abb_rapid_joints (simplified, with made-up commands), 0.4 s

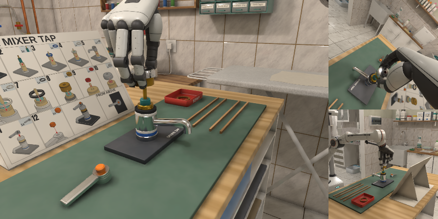R joints -22 40 45 -2 117 -128, 604 358 175, 0 0 -100, -40 92 0, 40, tips 22 36 176, 35 96 178, 9 96 177, -15 61 79, -31 59 73. Torso joints 367. Camera 182 697 296, 68 -65 -35, -69 -72 -2
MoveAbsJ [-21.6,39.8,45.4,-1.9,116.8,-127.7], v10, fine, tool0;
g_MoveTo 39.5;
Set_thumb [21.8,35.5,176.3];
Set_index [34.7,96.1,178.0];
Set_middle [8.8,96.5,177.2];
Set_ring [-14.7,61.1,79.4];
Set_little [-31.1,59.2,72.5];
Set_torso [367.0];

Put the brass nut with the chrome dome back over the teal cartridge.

MoveAbsJ [-21.5,39.0,48.2,-0.7,114.5,-127.7], v30, fine, tool0;
g_MoveTo 24.8;
Set_thumb [25.8,68.6,166.3];
Set_index [31.8,77.6,172.9];
Set_middle [8.4,81.0,171.4];
Set_ring [-14.7,60.9,79.2];
Set_little [-30.4,59.1,72.6];
